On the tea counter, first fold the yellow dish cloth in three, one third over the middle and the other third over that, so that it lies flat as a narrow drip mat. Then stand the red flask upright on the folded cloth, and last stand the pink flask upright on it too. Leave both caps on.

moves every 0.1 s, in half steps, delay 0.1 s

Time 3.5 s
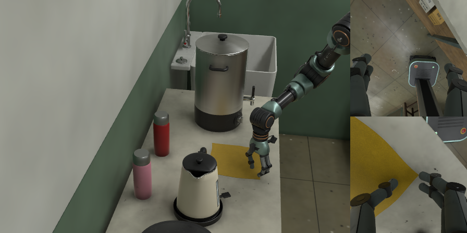C532 R583786609501600498555498417037t500472645i512526647m488526647e641703659 L619754445500600500443500582126t500575645i512426647m488426647e683708490

R502522500
R502518500
R502516500
R502510502
Rt500500501
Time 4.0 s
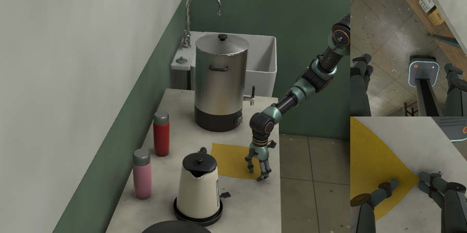C532 R583790609500600498555499417037t500472645i512526646m488526647e643706655 L619754445500600500443500582126t500575645i512426647m488426647e683708490

hold
hold
R501508504t500503501i500496500m500496500
R501506506t500504500i500495500m500495500
R499506506
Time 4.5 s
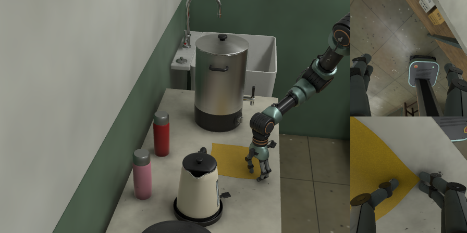C532 R583790609500600499555499417033t500474645i512524646m488524647e643706655 L619754445500600500443500582126t500575645i512426647m488426647e683708490

R499506506t500504500i500495500m500495500
R499506506i500495500m500495500
R499506506t500503501m500495500
R500506508t500503501i500495500m500495500
R500506508t500503501i500495500m500495500
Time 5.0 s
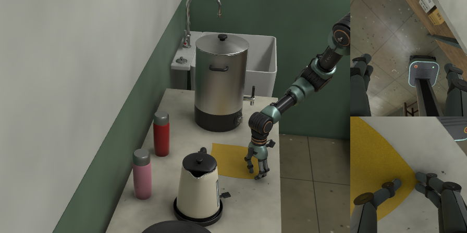C532 R582790610500600499555499417023t500479645i512519646m488518647e642705655 L619754445500600500443500582126t500575645i512426647m488426647e683708490

R499506506t500503501i500495500m500495500
R499506506t500503501i500495500m500495500
R499506506t500503501i500495500m500495500
R501506506t500504501i500495500m500495500
R501506504t500504501i500495500m500495500
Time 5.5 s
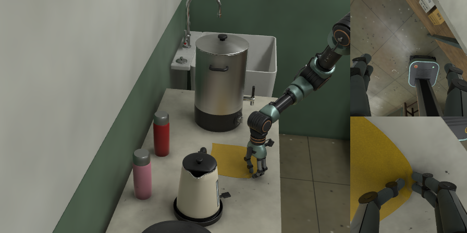C532 R581790611500600499555499417009t500486645i512512646m488511647e641704657 L619754445500600500443500582126t500575645i512426647m488426647e683708490

Rt500504500i500495500m500495500
R504506501t500504500i500495500m500495500
Rt500504500i500495500m500495500
Ri500495500m500495500
Rt500503501i500495500m500495500
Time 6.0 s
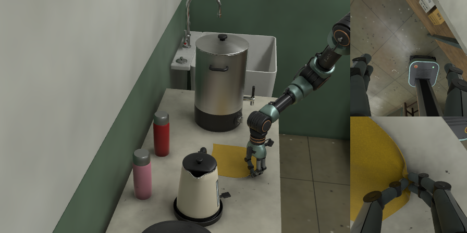C532 R581790611500600498555498417000t500492645i512506647m488506647e641704657 L619754445500600500443500582126t500575645i512426647m488426647e683708490

Rt500504501i500495500m500495500
Rt500501500i500499499m500498499
Rt500506497i500494497m500493497
Rt500511494i500489495m500488495
Rt500514493i500487494m500486494
hold
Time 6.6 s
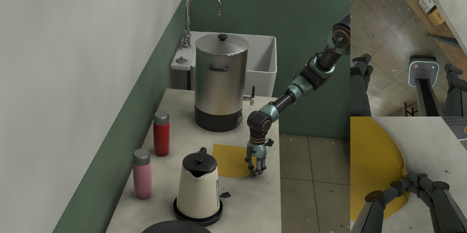C532 R581790611500600498555498417000t500492645i512505647m488505647e641704657 L619754445500600500443500582126t500575645i512426647m488426647e683708490

R501506506
R494496513502508500500
R484482523502516500500i500487495
R479470527500522500500
R478466525500522500500
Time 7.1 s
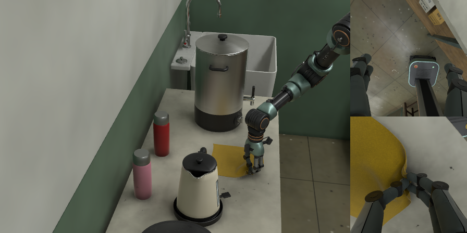C532 R578787615500600499547499412000t500492645i512504647m488504647e637700661 L618754445500600500443500582126t500575645i512426647m488426647e683708490

R484470523500524500500
R487476527500526500500
R496486529500530500500
R502494530500534500500
R506500529500534500500
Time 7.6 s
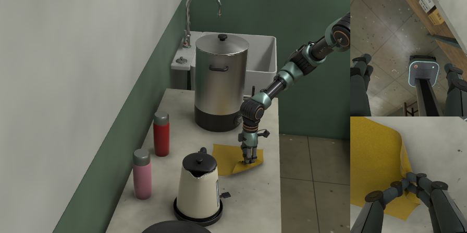C532 R575782622500600499522499402000t500492645i512504647m488504647e632692669 L619754445500600500443500582126t500575645i512426647m488426647e683708490

R508502531500534500500
R508500531500536500500
R508500531500538500500
R510502529500536500500
R511502526500536500500
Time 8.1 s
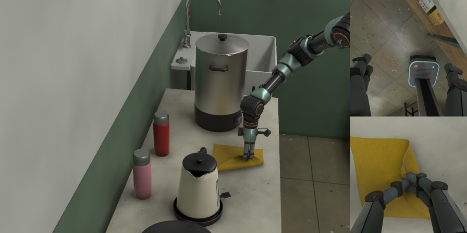C532 R577783630500600498489498401000t500492645i512504647m488504647e630684674 L619754445500600500443500582126t500575645i512426647m488426647e683708490

R514502520500536500500
R519504513500536500500
R520502506500536502500
R522502506500536502500
R522504506500536500500
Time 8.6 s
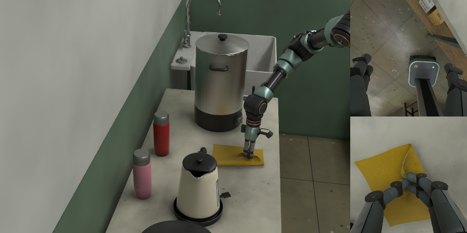C532 R581784634499600499456498410000t500492645i512504647m488503647e632681677 L619754445500600500443500582126t500575645i512426647m488426647e683708490

R521504504500534500500
R520506498500528500500
R520508490500518500500
R521510482
R522508477500502500500
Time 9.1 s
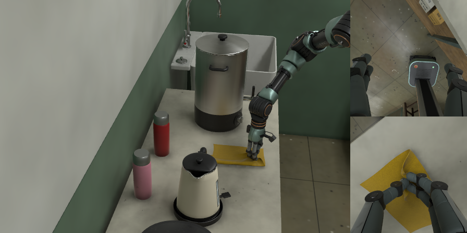C532 R586787633499600499438499421000t500492645i512504647m488503647e636683676 L619754445500600500443500582126t500575645i512426647m488426647e683708490

R515504483
hold
hold
hold
Rt500512494i500490495m500490495
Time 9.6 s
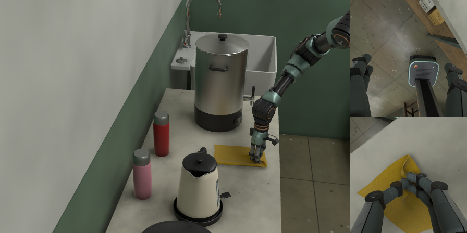C532 R587788631499600499438499422000t500492645i512504647m488503647e638686675 L619754445500600500443500582126t500575645i512426647m488426647e683708490

R502494500t500500498i500502498m500502498
R502490500t500486500i500516499m500517499
R504488499t500480500i500522499m500523499
R502482502t500481501i500520500m500522500
R500474502500502500500t500490500m500512500
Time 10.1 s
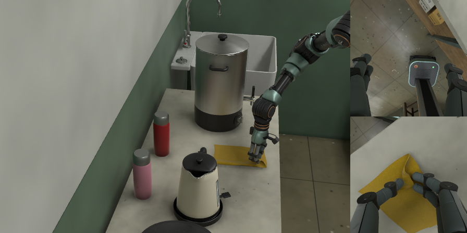C532 R587786630499600499438499422023t500479645i512519646m488519646e637684676 L619754445500600500443500582126t500575645i512426647m488426647e683708490

R497462505500506500500
R493456507500514500500
R483464516500528500500
R472476522500542500500
R465486529500550500500
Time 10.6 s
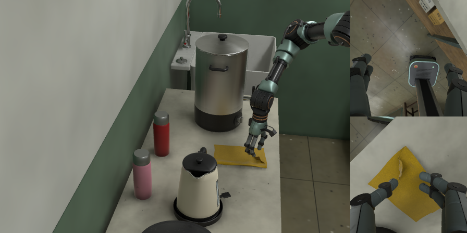C532 R583777634499600499423499436037t500472645i512527646m488527646e624668681 L619754445500600500443500582126t500575645i512426647m488426647e683708490

R461492532500554500500
R460496534500558500500
R458496533500560500500
R458498535500562500500
R458498535500562500500
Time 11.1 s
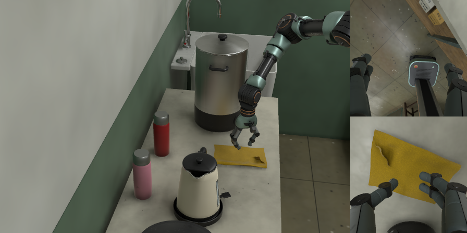C532 R573776642499600500402499478037t500472645i512527646m488527646e618664680 L619754445500600500443500582126t500575645i512426647m488426647e683708490

R456498535500562500500
R456498535500562500500
R458498537500562502500
R458498537502562502500
R458498535502560502500
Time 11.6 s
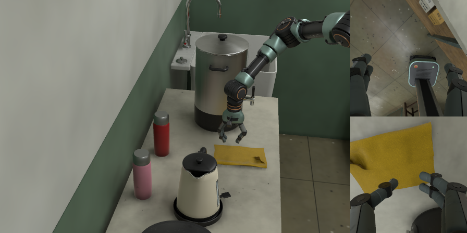C532 R560776651499600500406499535037t500472645i512527646m488527646e617667679 L619754445500600500443500582126t500575645i512426647m488426647e683708490

R458498533500560502500
R458500535500562502500
R459498532500558502500
R478498521500534500500
R493498507500512500500
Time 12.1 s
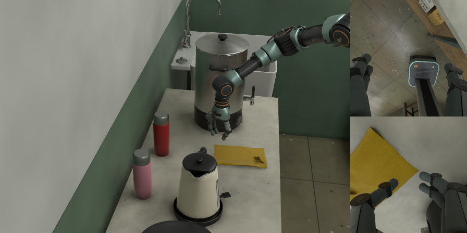C532 R549777660499600501438499578037t500472645i512527646m488527646e616675674 L619754445500600500443500582126t500575645i512426647m488426647e683708490

hold
hold
R504522501
R504548501
R506554497
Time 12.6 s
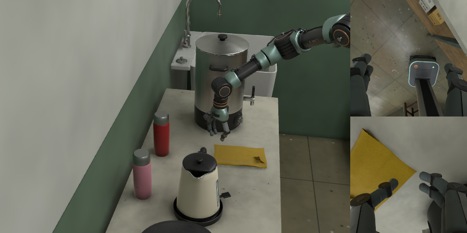C532 R549782661500600501439499579037t500472645i512527646m488527646e616682670 L619754445500600500443500582126t500575645i512426647m488426647e683709490

R504540497
R504528499
R504518499
R502512500
R504512499
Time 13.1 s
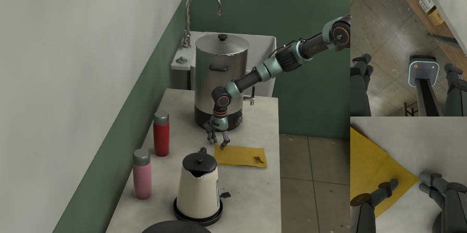C532 R549790660500600501439499579037t500472645i512527646m488527646e617689665 L619754445500600500443500582126t500575645i512426647m488426647e683708490

R502506500
hold
Rt500499501
R502506502
Rt500502501i500497500m500497500
R504506499t500503501i500496500m500496500
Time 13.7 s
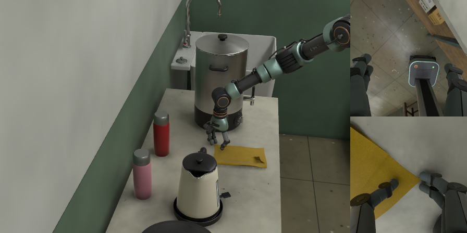C532 R549790660500600500439500579036t500473645i512527646m488526646e617690664 L619754445500600500443500582126t500575645i512426647m488426647e683708490

hold
R506506497t500503501i500496501m500496501
R506506497t500504501i500496501m500496501
R506506497i500496500m500496500
R506508497t500504501i500494500m500494500
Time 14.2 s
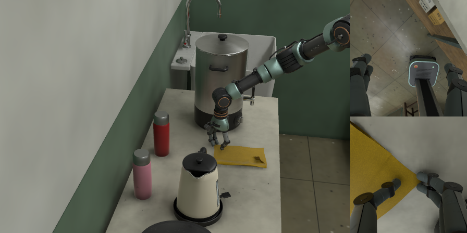C532 R550790659500600501439499579025t500479645i512521647m488521647e617690664 L619754445500600500443500582126t500575645i512426647m488426647e683708490

R507508496t500504501i500494500m500494500
R507506496t500504501i500495500m500495500
R506508499t500504501i500494500m500494500
R506508499t500504501i500494500m500494500
R506508499t500499501i500494500m500494500
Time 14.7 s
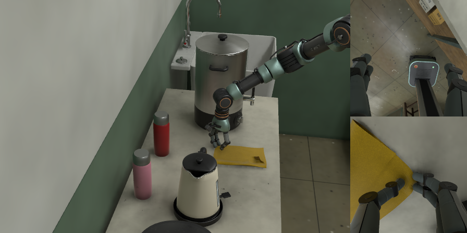C532 R551790658500600501439499579010t500486645i512513647m488513647e618690665 L619754445500600500443500582126t500575645i512426647m488426647e683708490

R506508499i500494500m500494500
Ri500494500m500494500
Ri500494500m500494500
Ri500494500m500494500
Ri500494500m500494500
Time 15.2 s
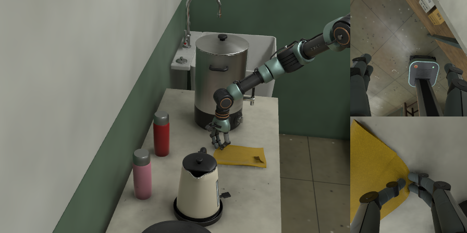C532 R551790658499600501439499579003t500486645i512506647m488506647e618689665 L619754445500600500443500582126t500575645i512426647m488426647e683708490

Rt500501500i500498499m500498499
Rt500506498i500495497m500495497
Rt500511496i500492496m500493496
R504506501t500512496i500491496m500491496
Rt500510496
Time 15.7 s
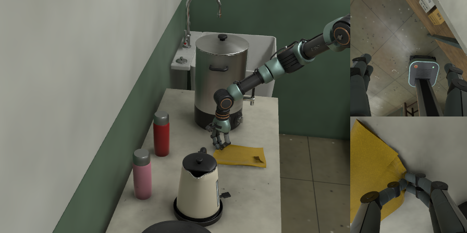C532 R551790657499600501439499579000t500490644i512502646m488502646e618690665 L619754445500600500443500582126t500575645i512426647m488426647e683708490

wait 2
R513492493502510502500
R523478483502518502500
R528468478500522500500
R528464476498522500500
R526468475500524500500
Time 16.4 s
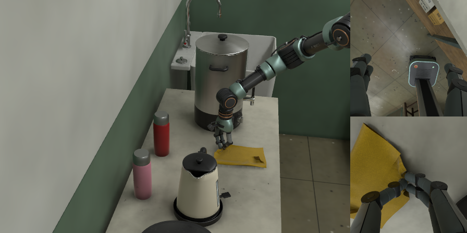C532 R554787655499600502448498585000t500489644i512501646m488502646e620685669 L618754445500600500443500582126t500575645i512426647m488426647e683709490

R519476474500526500500
R511488473500530500500
R502496471500534500500
R499500472498536498500
R499500472498536500500
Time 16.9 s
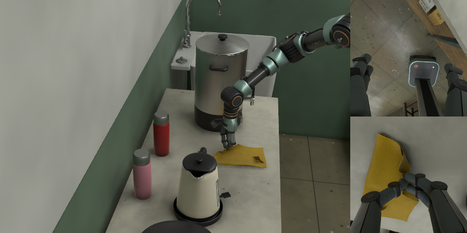C532 R558783648500600502472498596000t500489644i512501646m488501646e621682672 L619754445500600500443500582126t500575645i512426647m488426647e683708490

R499500472500536500500
R498500470500536500500
R497500472500536500500
R495500476500536500500
R493502483500536500500
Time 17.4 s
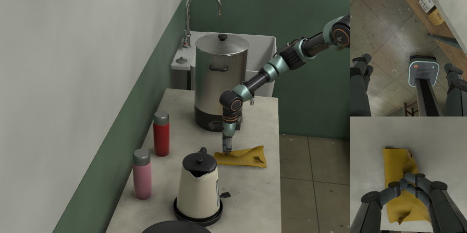C532 R557783640501600501505499600000t500489644i512501646m488501646e621688668 L619754445500600500443500582126t500575645i512426647m488426647e683708490

R489504486500536500500
R486504491500536500500
R484504491500538502500
R486504491500536502500
R487504494500534500500
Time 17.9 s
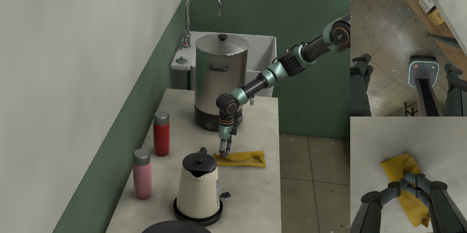C532 R553785636501600501542499591000t500490644i512501646m488501646e620694661 L619754445500600500443500582126t500575645i512426647m488426647e683708490

R484504501500526500500
R483506509500516500500
R483508518500508500500
R483508520
R491504514
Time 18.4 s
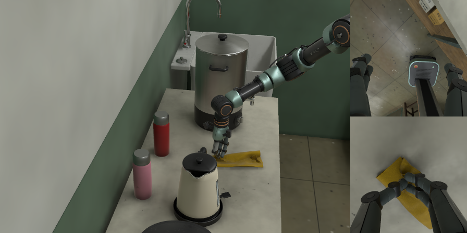C532 R548787638502600501557498582000t500490644i512501646m488501646e617696658 L619754445500600500443500582126t500575645i512426647m488426647e683709490

hold
hold
hold
hold
R507486496500484500500
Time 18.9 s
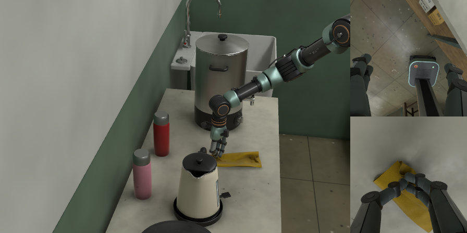C532 R547788640501600501557498582000t500490644i512501646m488501646e616696657 L619754445500600500443500582126t500575645i512426647m488426647e683709490

R511474496500470500500
R514470499502464502500
R513472504500462502500
R510480508500464500500
R509486513500464500500
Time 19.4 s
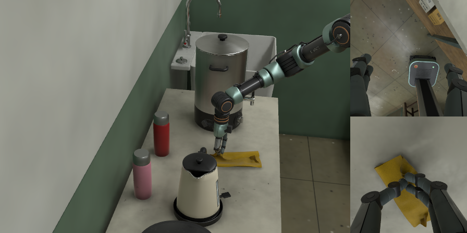C532 R549783639500600502535498594000t500490644i512501646m488501646e618692662 L619754445500600500443500582126t500575645i512426647m488426647e683709490

R509490517500464500500
R507490517500462500500
R506490519500462500500
R506492519500464500500
R502498522500464500500
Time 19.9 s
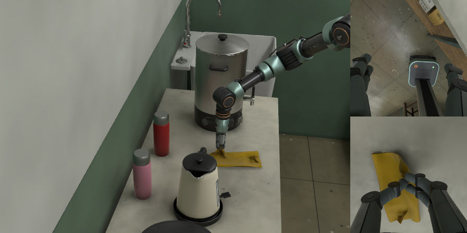C532 R550780644500600502501498600000t500489644i512501646m488501646e618687667 L619754445500600500443500582126t500575645i512426647m488426647e683708490

R498502523500462500500
R496504523500464500500
R498504521500466500500
R500500512500478500500
R501498504
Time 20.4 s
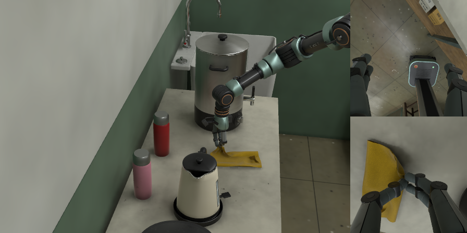C532 R549781650500600502466498594000t500489644i512501646m488501646e617685668 L618754445500600500443500582126t500575645i512426647m488426647e683708490

hold
hold
hold
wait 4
R500502508500488500500
R495508517500478500500
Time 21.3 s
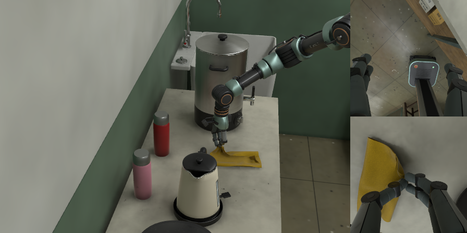C532 R549781650500600502465498594000t500489644i512501646m488501646e617685668 L619754445500600500443500582126t500575645i512426647m488426647e683708490

R494512522500474500500
R494514522500476500500
R494514520500480502500t500510496
R491512518500482502500
R491512518500486500500
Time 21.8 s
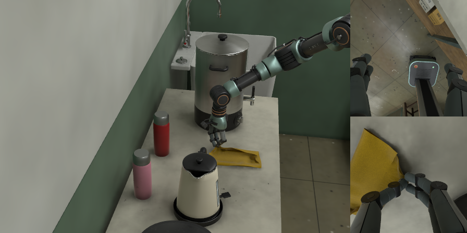C532 R547786656499600501445498583000t500490644i512501646m488501646e616688664 L619754445500600500443500582126t500575645i512426647m488426647e683708490

R493510514500488500500
R495506507
hold
hold
hold
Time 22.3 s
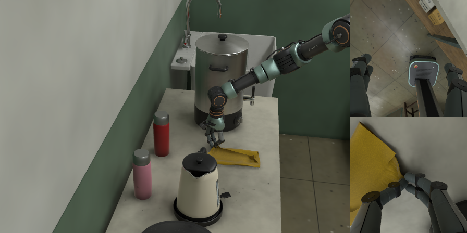C532 R545788658499600501439499579000t500490644i512501646m488501646e614690662 L619754445500600500443500582126t500575645i512426647m488426647e683709490

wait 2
R502500502m500493496
R501502504t500502498i500501498m500501498
R499502504t500491501i500516501m500516501
R499498504t500483502i500524501m500524501
R499492504t500483502i500523501m500523501
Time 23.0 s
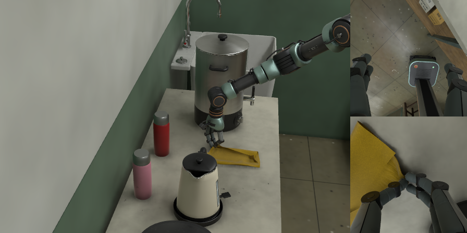C532 R544789659499600501439499579000t500489643i512504645m488504645e614690661 L619754445500600500443500582126t500575645i512426647m488426647e683709490

R499484504
R499474504i500506500m500506500
R502466502500498500500
R520462496500490500500
R539462490500478500500
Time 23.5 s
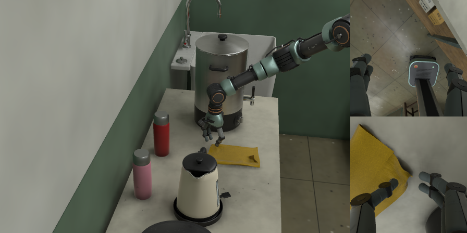C532 R544783660499600501438499579037t500472645i512526646m488526646e615685667 L618754445500600500443500582126t500575645i512426647m488426647e683709490

R552472484500466500500
R557482479500456500500
R559492476500450500500
R560498474500444500500
R560500474498442500500
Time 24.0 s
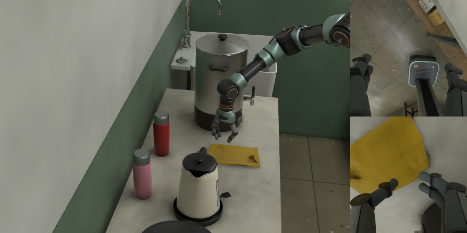C532 R557779655498600502414498551037t500472645i512526646m488526646e618672677 L619754445500600500443500582126t500575645i512426647m488426647e683708490

R560500474498442498500
R560500474500442498500
R560498476500442500500
R560498476500442500500
R560500474500442500500
